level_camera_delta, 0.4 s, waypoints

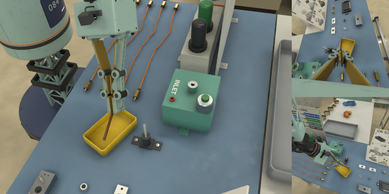R -113 560 455, 2 81 -58, -85 33 42, 4. Camera 646, -5 76 64, 100 7 0

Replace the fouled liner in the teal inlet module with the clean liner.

R499505500500500501496
